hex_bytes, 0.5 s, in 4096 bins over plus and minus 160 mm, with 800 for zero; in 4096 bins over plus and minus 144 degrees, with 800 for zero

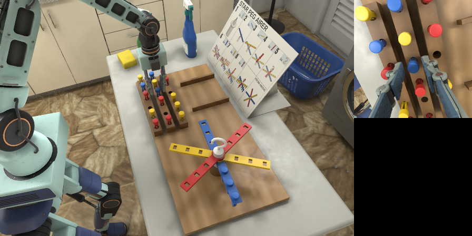R -137 751 802, -1 100 0, 95 1 30, 36. Base. Camera 843, -6 76 65, 100 8 0

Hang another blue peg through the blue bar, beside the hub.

800800800800800800FF8800800800
